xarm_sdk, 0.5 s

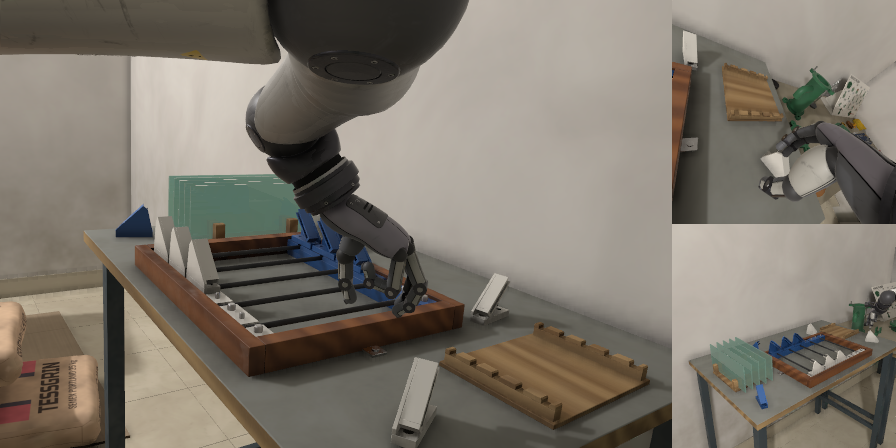R 448 -301 915, 18 9 -98, 30 -95 -3, 38, tips 13 14 105, 20 64 105, 5 65 105, -8 34 55. Base. Camera -49 -555 1113, 83 51 -22, 54 -84 7
arm.set_servo_cartesian([447.8, -301.3, 915.1, -178.2, -11.2, 17.4])
arm.set_gripper_position(402)
arm.move_thumb(12.6, 13.8, 104.7)
arm.move_index(19.5, 64.4, 105.1)
arm.move_middle(5.3, 64.5, 104.8)
arm.move_ring(-8.2, 33.8, 55.3)
base.move(0.0, 0.0, 0.0)

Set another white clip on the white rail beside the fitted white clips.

arm.set_servo_cartesian([427.5, -364.9, 901.7, -179.9, -8.2, 6.7])
arm.set_gripper_position(398)
arm.move_thumb(12.4, 13.8, 104.6)
arm.move_index(19.5, 64.6, 105.1)
arm.move_middle(5.2, 64.0, 104.7)
arm.move_ring(-8.2, 33.8, 55.4)
base.move(0.0, 0.1, 0.0)
